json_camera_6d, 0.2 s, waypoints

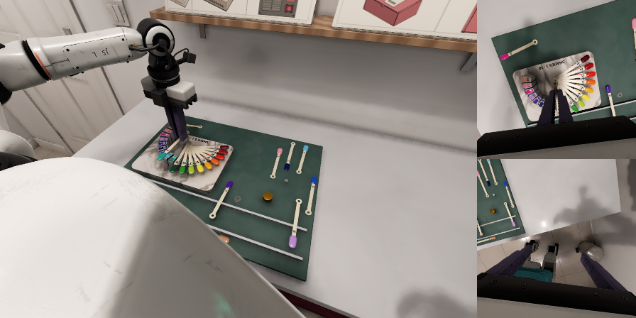R 286 138 145, 0 69 72, 73 50 -48, 128. L -170 -70 621, 0 69 72, 90 32 -31, 8. Base. Camera 501, 0 -69 -72
{"right": {"position": [0.286, 0.138, 0.145], "rotation": [0.687, -0.524, 0.503, 0.727, 0.496, -0.475], "gripper": 0.128}, "left": {"position": [-0.170, -0.070, 0.621], "rotation": [0.444, -0.647, 0.619, 0.896, 0.322, -0.306], "gripper": 0.008}, "base": [0.000, 0.000, 0.000]}

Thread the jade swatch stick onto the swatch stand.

{"right": {"position": [0.286, 0.138, 0.145], "rotation": [0.687, -0.524, 0.503, 0.727, 0.496, -0.475], "gripper": 0.128}, "left": {"position": [-0.170, -0.068, 0.623], "rotation": [0.444, -0.647, 0.620, 0.896, 0.322, -0.306], "gripper": 0.000}, "base": [0.000, 0.000, 0.000]}
